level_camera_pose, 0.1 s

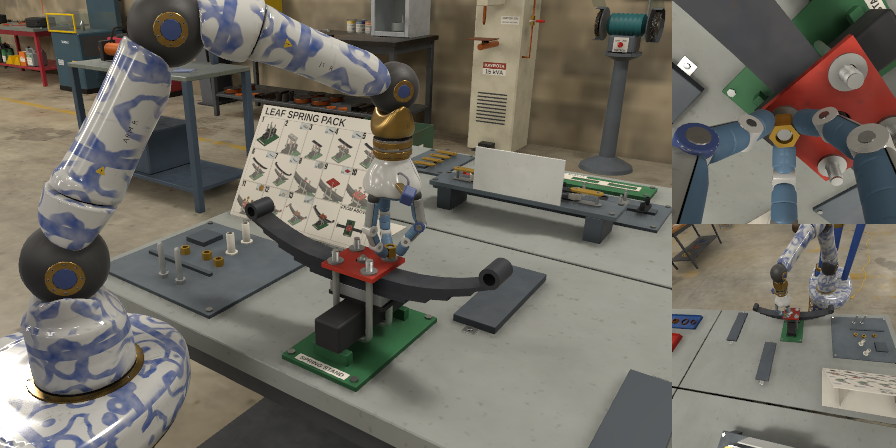R 81 407 909, 0 100 0, -94 0 34, 16, tips 0 -16 148, 14 8 148, -14 8 148. Base. Camera 1441, -1 38 93, 100 2 0
R520602477500600500406500534016t500500500i500500500m500500500 B500500500

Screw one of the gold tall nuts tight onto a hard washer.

R520602477500600500410500544000t500509496i492495494m509495494
